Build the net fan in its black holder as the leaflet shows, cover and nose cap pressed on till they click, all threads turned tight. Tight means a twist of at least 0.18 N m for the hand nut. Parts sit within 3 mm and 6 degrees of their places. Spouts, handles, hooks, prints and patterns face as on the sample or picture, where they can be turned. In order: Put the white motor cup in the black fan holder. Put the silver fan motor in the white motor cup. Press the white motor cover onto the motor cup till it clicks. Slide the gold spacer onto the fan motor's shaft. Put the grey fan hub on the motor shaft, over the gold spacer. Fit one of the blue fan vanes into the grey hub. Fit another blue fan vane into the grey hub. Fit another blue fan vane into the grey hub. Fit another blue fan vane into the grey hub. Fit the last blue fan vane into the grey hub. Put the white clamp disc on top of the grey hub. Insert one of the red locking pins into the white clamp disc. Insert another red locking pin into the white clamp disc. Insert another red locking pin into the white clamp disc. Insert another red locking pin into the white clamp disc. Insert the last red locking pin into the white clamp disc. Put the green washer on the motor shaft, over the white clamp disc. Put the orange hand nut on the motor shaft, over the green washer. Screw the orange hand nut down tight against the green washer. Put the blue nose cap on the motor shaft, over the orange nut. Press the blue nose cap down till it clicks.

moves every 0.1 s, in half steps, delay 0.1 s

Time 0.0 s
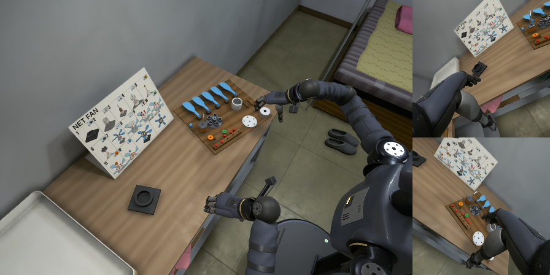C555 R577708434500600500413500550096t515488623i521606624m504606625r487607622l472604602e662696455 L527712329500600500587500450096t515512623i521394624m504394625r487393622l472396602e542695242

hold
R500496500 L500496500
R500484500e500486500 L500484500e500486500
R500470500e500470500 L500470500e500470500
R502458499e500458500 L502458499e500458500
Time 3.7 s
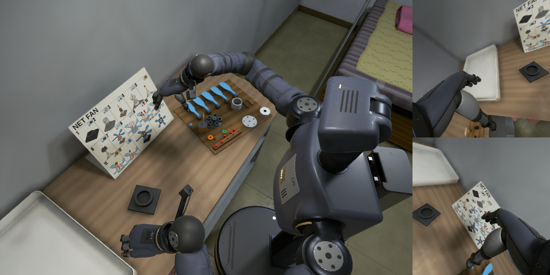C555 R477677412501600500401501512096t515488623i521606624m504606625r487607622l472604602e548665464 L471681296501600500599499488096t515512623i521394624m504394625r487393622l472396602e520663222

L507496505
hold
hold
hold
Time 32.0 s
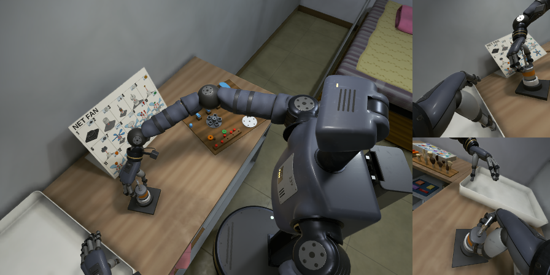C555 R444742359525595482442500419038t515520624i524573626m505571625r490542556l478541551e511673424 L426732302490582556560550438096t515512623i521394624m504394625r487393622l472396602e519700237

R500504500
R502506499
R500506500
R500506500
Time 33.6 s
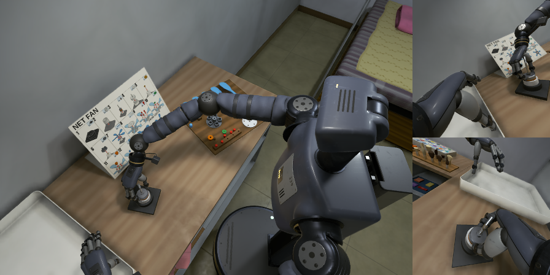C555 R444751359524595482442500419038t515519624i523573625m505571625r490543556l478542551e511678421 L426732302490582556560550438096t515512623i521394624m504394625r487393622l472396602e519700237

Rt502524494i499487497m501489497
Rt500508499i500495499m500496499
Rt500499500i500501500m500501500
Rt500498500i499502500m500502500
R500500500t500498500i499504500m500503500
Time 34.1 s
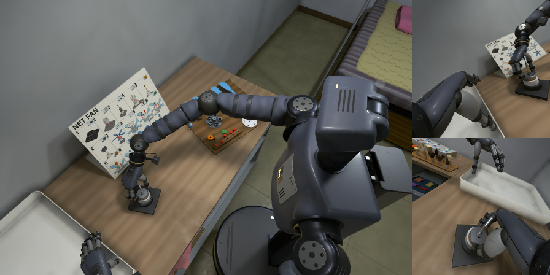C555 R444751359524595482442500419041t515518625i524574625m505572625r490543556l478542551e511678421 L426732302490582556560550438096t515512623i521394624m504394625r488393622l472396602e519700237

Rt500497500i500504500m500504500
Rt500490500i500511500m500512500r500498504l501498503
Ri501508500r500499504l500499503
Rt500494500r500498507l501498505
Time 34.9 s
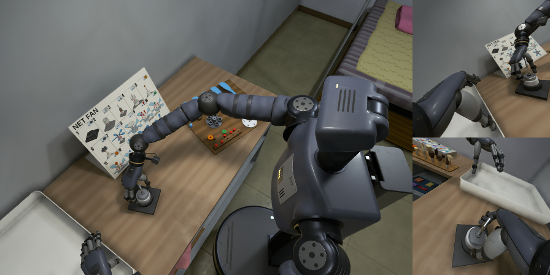C555 R444751359525595482442500419063t515508625i524585625m506586625r490541563l478540557e511678421 L426732302490582556560550438096t515512623i521394624m504394625r487393622l472396602e519700237

Rr500500502l501499502
hold
Rr500499501
Rr500499501l500500501
hold
Re504512503
Re509526504
R502500499e511534503
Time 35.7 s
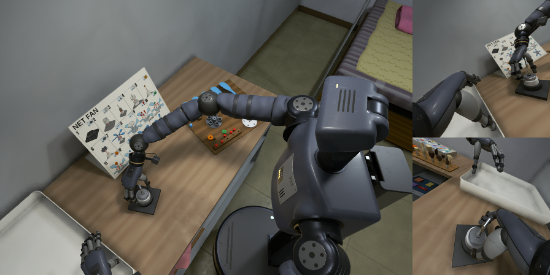C555 R444751359524595482442500419063t515508625i524585625m507586625r490540566l478539560e512679421 L426732302490582556560550438096t515512623i521394624m504394625r487393622l472396602e519700237

Re512536501
Re512538496
Re511536494
R500500500e511536492
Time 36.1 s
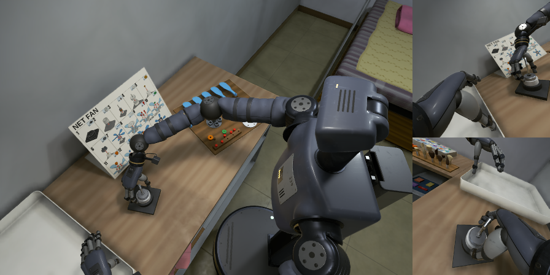C555 R444751359524595482442500419063t515508625i524585625m507586625r490540566l478539560e514687421 L426732302490582556560550438096t515512623i521394624m504394625r487393622l472396602e519700237

Re512536489
Re512536484
Re511534483
Re510534481
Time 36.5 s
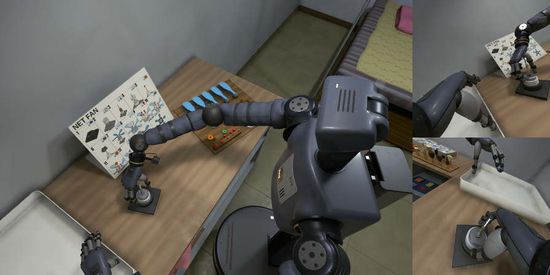C555 R444751359525595482442500419063t515508625i524585625m507586625r490540566l478539560e517694419 L426732302490582556560550438096t515512623i521394624m504394625r488393622l472396602e519700237

Re511532478
Re509530475
Re507524476
hold
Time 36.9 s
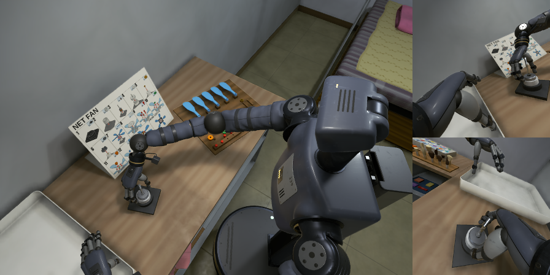C555 R444751359524595482441500419063t515508625i524585625m507586625r490540566l478539560e519701414 L426732302490582556560550438096t515512623i521394624m504394625r487393622l472396602e519700237

hold
hold
R501482502t500495500i500505500m500505500
R500464500
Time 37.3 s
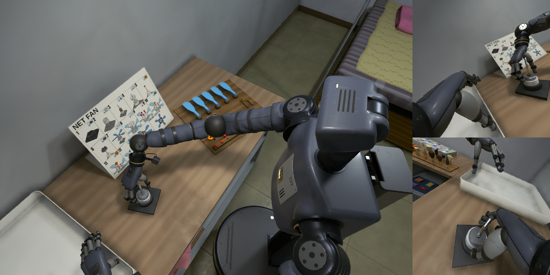C555 R444751359525595482442500419063t515508625i524585625m507586625r490540566l478539560e519703412 L426732302490582556560550438096t515512623i521394624m504394625r488393622l472396602e519700237

R500450500
R500446500
R500440500
R500434500
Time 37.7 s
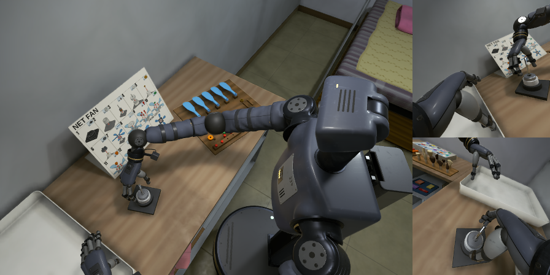C555 R444742359524595482442500419073t515503625i524590625m507591625r490540566l478539560e519700415 L426732302490582556560550438096t515512623i521394624m504394625r487393622l472396602e519700237

R500428500
R503428505
R515440524500502500500
R530458547500504500500
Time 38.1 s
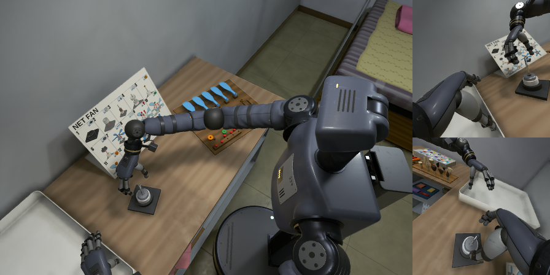C555 R444727360524595482442500419073t515503625i524590625m507591625r490540566l478539560e517696417 L426732302490582556560550438096t515512623i521394624m504394625r487393622l472396602e519700237

R544482574500508500500
R551502591499510498500
R554516596499514498500
R553520594499516498500
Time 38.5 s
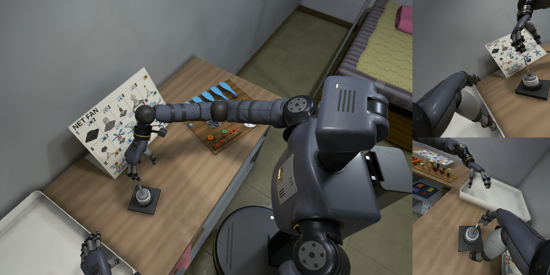C555 R451722371523596482438500422073t515503625i524590625m507591625r490540566l478539560e525699431 L426732302490582556560550438096t515512623i521394624m504394625r487393622l472396602e519700237

R553522594499516498500
R551522595499516498500
R551520595500518500500
R552520597500518500500
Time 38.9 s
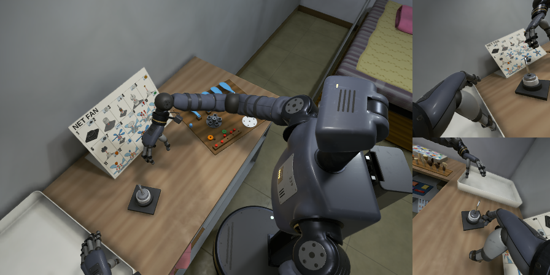C555 R464726394521595478428500430073t515503625i524590625m507591625r490540566l478539560e541703446 L426732302490582556560550438096t515512623i521394624m504394625r487393622l472396602e519700237

R554518596501518497500
R555518593499518498500e585480557
R556516592499518498500e587474553
R559516593500518500500
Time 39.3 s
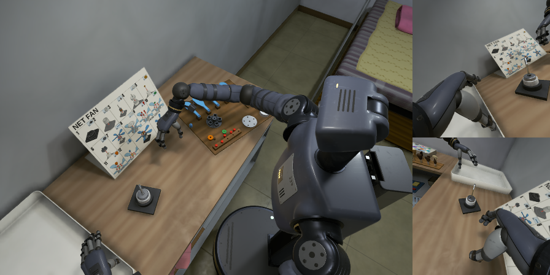C555 R473730412518595476420500440073t515503625i524590625m507591625r490540566l478539560e559702459 L426732302490582556560550438096t515512623i521394624m504394625r488393622l472396602e519700237

R561514592500518500500
R563514591499516498500
R565514588499516498500
R567516582500518500500
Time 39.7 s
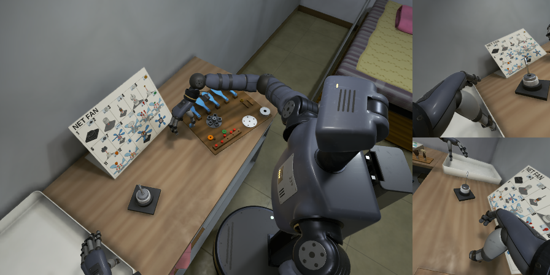C555 R487733434515595472412500452073t515503625i524590625m507591625r490540566l478539560e579694468 L426732302490582556560550438096t515512623i521394624m504394625r487393622l472396602e519700237

R560512570502516499500e570418528
R553508556501512497500e553428519
R546508548499510498500e548470504
R554512550499512498500e560522486
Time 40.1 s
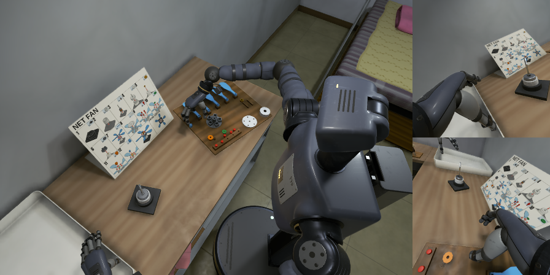C555 R499736448512595471408500462073t515503625i524590625m507591625r490540566l478539560e594679474 L427732302490582556560550438096t515512623i521394624m504394625r487393622l472396602e519700237

R566514560499514498500e572548473
R579512567500516500500e580546466
R586512567500516500500e579542462
R593514564501518497500
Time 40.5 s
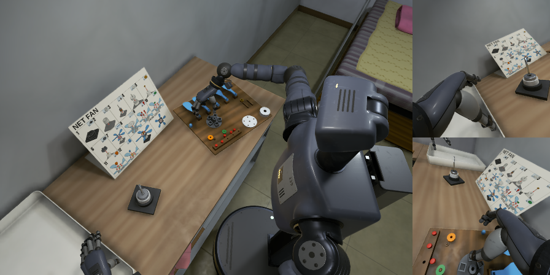C555 R510738459509595469404499470073t515503625i524590625m507591625r490540566l478539560e608686469 L426732302490582556560550438096t515512623i521394624m504394625r488393622l472396602e519700237

R594514561501518497500
R597514555501518497500
R600514551499518498500
R601516545499518498500
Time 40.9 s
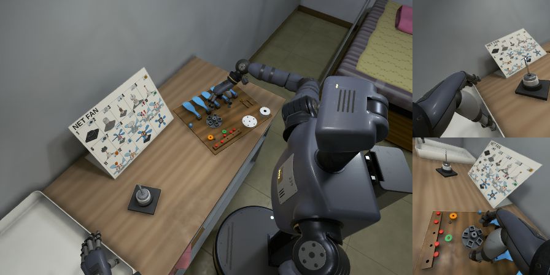C555 R532740474504595469401499485073t515503625i524590625m507591625r490540566l478539560e624693460 L426732302490582556560550438096t515512623i521394624m504394625r487393622l472396602e519700237

R603516540499516498500e549530444
R605516535499516498500e544530442
R605516530499518498500e538536439
R606518525499518498500e537526442
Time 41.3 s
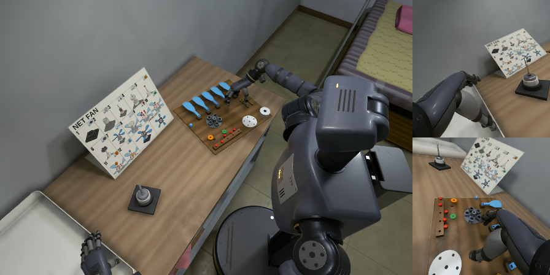C555 R554743483500595468400499498073t515503625i524590625m507591625r490540566l478539560e635699448 L426732302490582556560550437096t515512623i521394624m504394625r487393622l472396602e519700237

R607520518500516500500e536518444
R605522514500514500500e527522445
R602528509499512498500e521522450
R590532504499510498500
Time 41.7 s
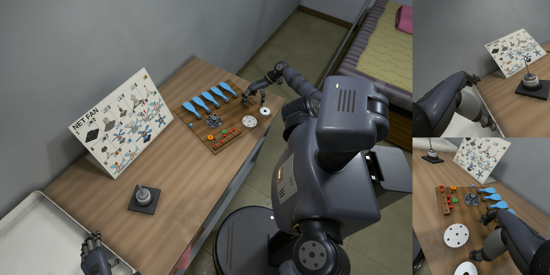C555 R577747487496595468401499511073t515503625i524590625m507591625r490540566l478539560e642704436 L426732302490582556560550438096t515512623i521394624m504394625r487393622l472396602e519700237

R575536501499508498500
R554536498
R531534499
R513526500
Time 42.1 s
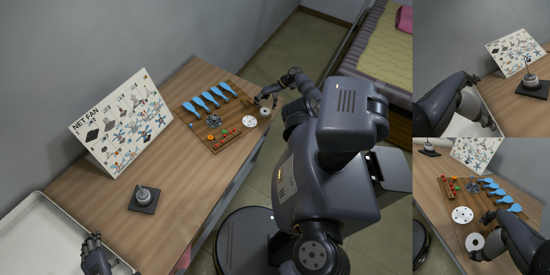C555 R592754488494594468401500517073t515503625i524590625m507591625r490540566l478539560e646706429 L426732302490582556560550438096t515512623i521394624m504394625r487393622l472396602e519700237

hold
R500504500
hold
hold
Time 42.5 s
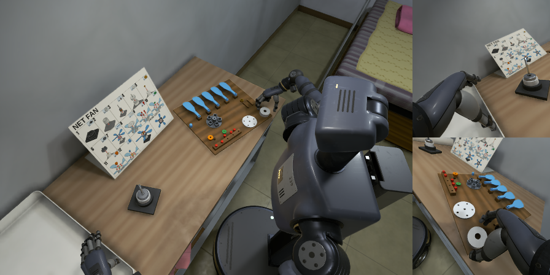C555 R595758488495595468401500516073t515503625i524590625m507591625r490540566l478539560e645707428 L426732302490582556560550438096t515512623i521394624m504394625r487393622l472396602e519700237

hold
R498512501
R498526501
R498530501
R500524500
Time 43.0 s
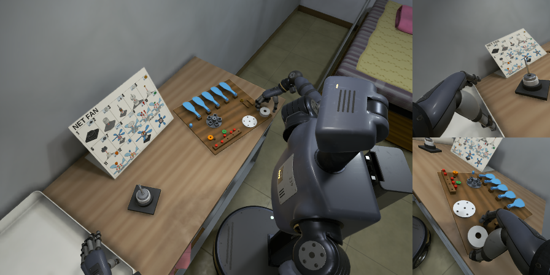C555 R595760488495595468401500516073t515503625i524590625m507591625r490540566l478539560e644708429 L426732302490582556560550438096t515512623i521394624m504394625r487393622l472396602e519700237

hold
R502504499
hold
R500504500
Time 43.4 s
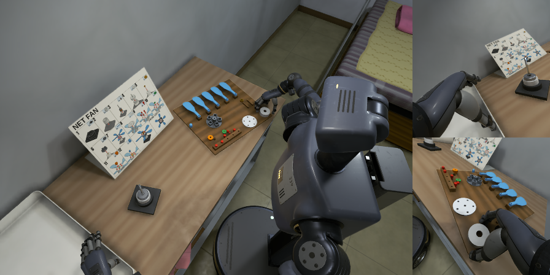C555 R594764488494595468401500516073t515503625i524590625m507591625r490540566l478539560e643709429 L426732302490582556560550438096t515512623i521394624m504394625r487393622l472396602e519700237

Rt500503500i500496500m499495501
Rt500504500i500495500
Ri500495500m499495501
Rt500504500i500495500m500495500
Ri500495500
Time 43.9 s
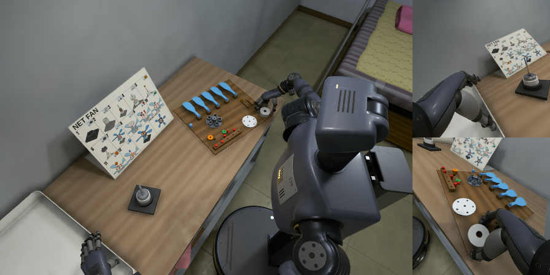C555 R594763488494595468401499516067t515506625i524586625m507589625r490540566l478539560e643709429 L426732302490582556560550438096t515512623i521394624m504394625r487393622l472396602e519700237

Rt500503500i500495500
Rt500503500i500495500m499500500
Rt500503500i500495500
Rt500504500i500495500
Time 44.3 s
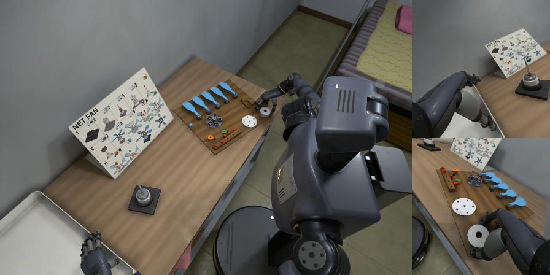C555 R594764488494595468401499516060t515509625i524580625m507589625r490540566l478539560e643709429 L426732302490582556560550438096t515512623i521394624m504394625r487393622l472396602e519700237

Rt501505500i500498500m499496500
Rt501516498i499493499m499490499r500500497l501501498
Rt502527496i499488498m499485499
Rt502527495i498485497m499486498r500500497l501500497
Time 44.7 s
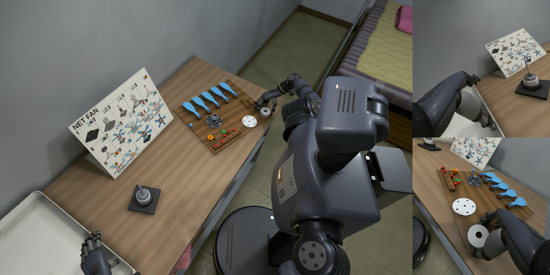C555 R594764488494595468401499516056t515512624i524579626m507588625r490540565l479539559e643709429 L426732302490582556560550438096t515512623i521394624m504394625r487393622l472396602e519700237

Rt503528494i498478496m500489499r500500497l501500497
Ri498476496r500500497
Rr500500497l500500498
Rt504528494r500500497l500500498
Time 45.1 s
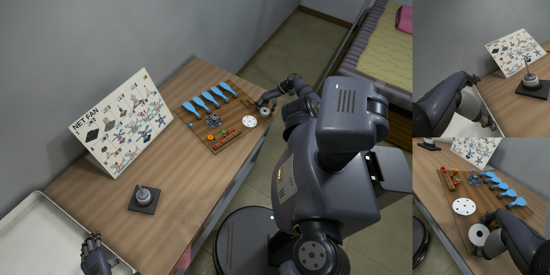C555 R594764488494595468401500516050t514516624i525580626m506581624r490540562l479539556e643709429 L426732302490582556560550438096t515512623i521394624m504394625r487393622l472396602e519700237

R502500499
R502488499r500501498l500501498
R496472500
R477458499500498500500
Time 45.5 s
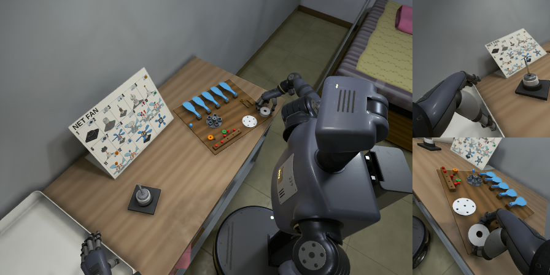C555 R594763488495595468401500516049t514515625i525579626m507580625r490540559l479540554e644709429 L426732302490582556560550438096t515512623i521394624m504394625r487393622l472396602e519700237

R454452499500496500500t505529493i496478495r500501499l500501499
R428454500500492500500
R408460497500490500500
R396468492500488500500m500493499r499501499l500501499
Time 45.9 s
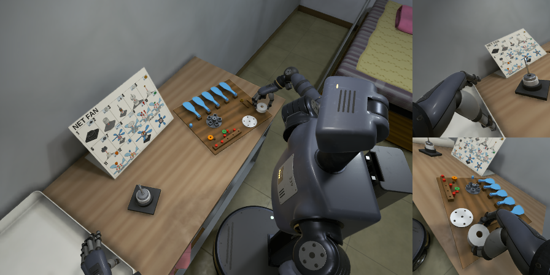C555 R585754488496595468401500513050t515515625i524579626m506579625r490541557l478541552e643707432 L426732302490582556560550438096t515512623i521394624m504394625r487393622l472396602e519700237

R393472487500486500500
R392476481498484501500
R392478476498484501500
R394480471501484502500e454496545
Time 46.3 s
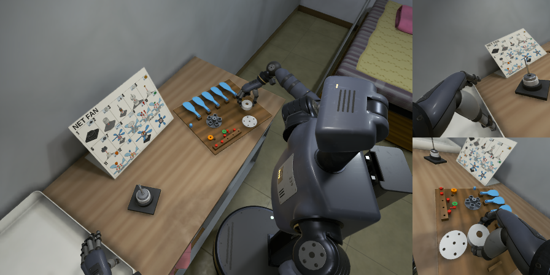C555 R566748486499595468400501505050t515515624i524579626m506579625r490542556l478542551e635707441 L426732302490582556560550438096t515512623i521394624m504394625r487393622l472396602e519700237

R396482467501484502500
R399484459500484500500
R399484455500484500500
R400484449501484502500
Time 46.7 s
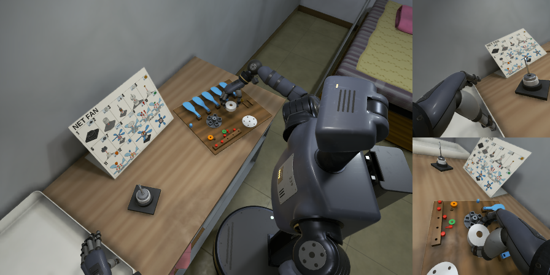C555 R541744478504594467400501491050t515515624i524579626m506579625r490542556l478542551e624706451 L426732302490582556560550437096t515512623i521394624m504394625r487393622l472396602e519700237

R404484445499484503500
R407484441499484503500
R410484437500484500500
R414484433500484500500
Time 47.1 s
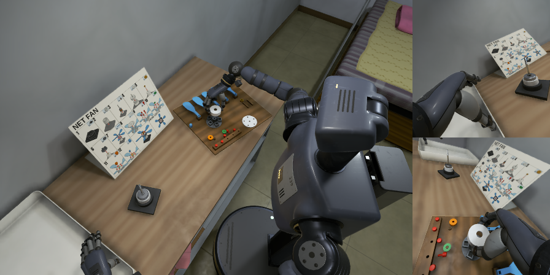C555 R523741468507594468402501480050t515515624i524579626m506579625r490542556l478542551e611705458 L426732302490582556560550437096t515512623i521394624m504394625r488393622l472396602e519700237

R416484427499484503500
R418484424499484503500
R422484422499484503500
R424482418499484503500
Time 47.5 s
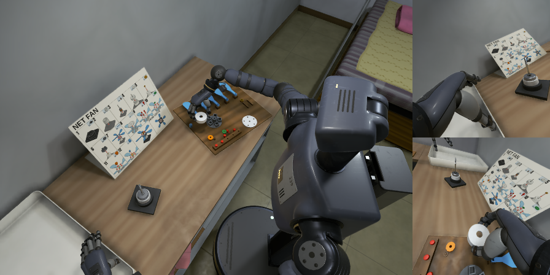C555 R504738454511594469405501468050t515515624i524579626m506579625r490542556l478542551e596703464 L426732302490582556560550437096t515512623i521394624m504394625r487393622l472396602e519700237

R428482412498484501500
R431482410500484500500
R434482411500484500500
R437482409499484503500
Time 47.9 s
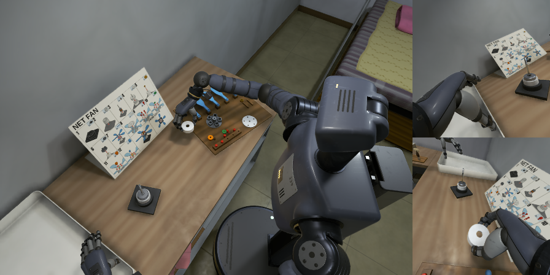C555 R489734436515594471410501457050t515515624i524579626m506579625r490542556l478542551e577705462 L426732302490582556560550437096t515512623i521394624m504394625r487393622l472396602e519700237

R441482407499484503500
R443480406498484501500
R445478405500486500500
R446478404500484500500
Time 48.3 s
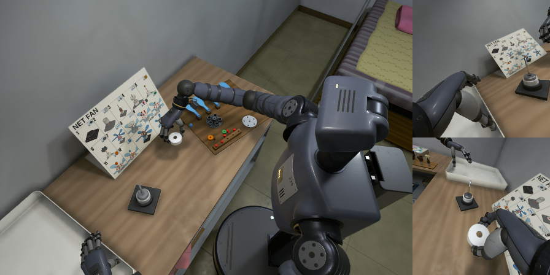C555 R474730414518594473417500445050t515515624i524579626m506579625r490542556l478542551e559709454 L426732302490582556560550437096t515512623i521394624m504394625r487393622l472396602e519700237

R448476403500484500500
R448474403499484503500
R448474403499484503500t502529494r500501499
R449474405500484500500
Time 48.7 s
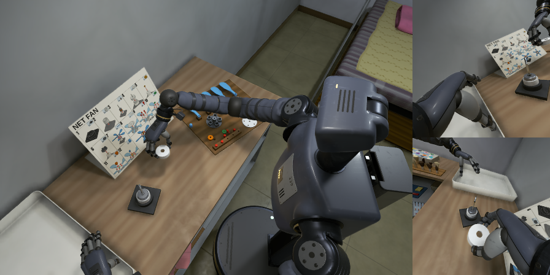C555 R463725393522594475424500435050t515515624i524579626m506579625r490542556l478542551e541708442 L426732302490582556560550437096t515512623i521394624m504394625r487393622l472396602e519700237

R449474405500486500500
R449476405499488503500
R451482408499490503500
R457496423500494500500
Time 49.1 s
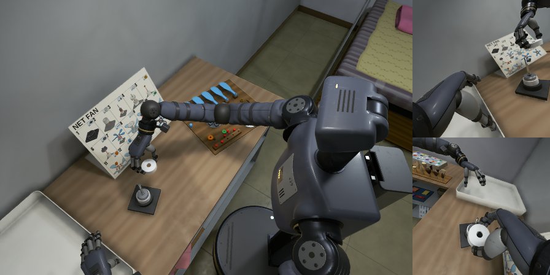C555 R454720376524594477430501428050t513515624i524579626m506579625r490543556l478542551e525702427 L426732302490582556560550438096t515512623i521394624m504394625r487393622l472396602e519700237

R465510439t505529493
R478524464
R491530487499500503500
R499520498
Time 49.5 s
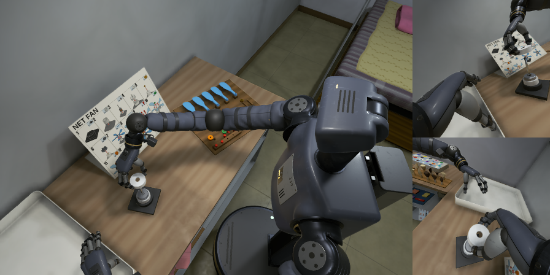C555 R445721360525594478433501425050t514515624i524579626m506579625r490543556l478542551e518698416 L426732302490582556560550438096t515512623i521394624m504394625r487393622l472396602e519700237

R501508502
hold
hold
hold
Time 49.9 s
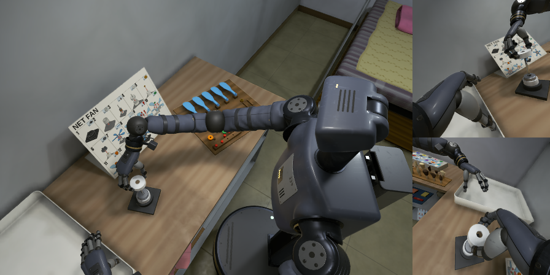C555 R444724360524595478434500425050t515515624i524579626m506579625r490543556l478542551e518700416 L426732302490582556560550437096t515512623i521394624m504394625r487393622l472396602e519700237

R504504500501500502500
R506510499500500504500
R504522500
R502530499499500503500
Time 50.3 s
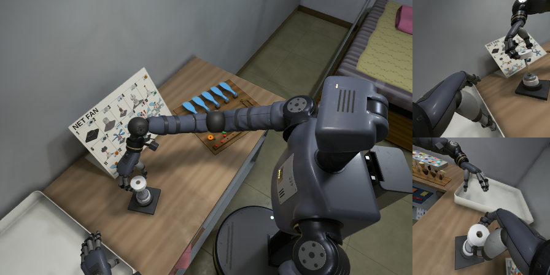C555 R445725359523595479434499425050t515515624i524579626m506579625r490543556l478542551e519701416 L426732302490582556560550438096t515512623i521394624m504394625r487393622l472396602e519700237

R500540500
R499546498
R500550500
R500550500
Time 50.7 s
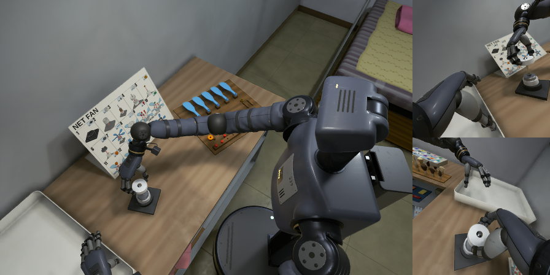C555 R445733359522595478434498425050t515515624i524579626m506579625r490543556l478542551e521704416 L426732302490582556560550438096t515512623i521394624m504394625r487393622l472396602e519700237

R500546500
R500544500
R500536500
R500526500
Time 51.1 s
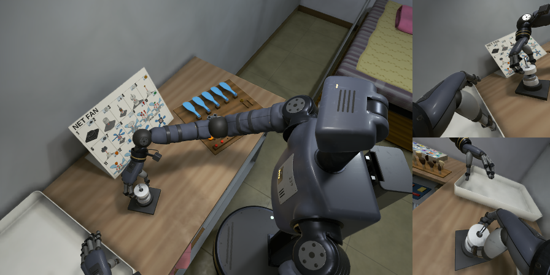C555 R445743359522595478434498425050t515515624i524579626m506579625r490543556l478542551e523707414 L426732302490582556560550438096t515512623i521394624m504394625r487393622l472396602e519700237

R500516500
R500510500
R502508499
R500508500
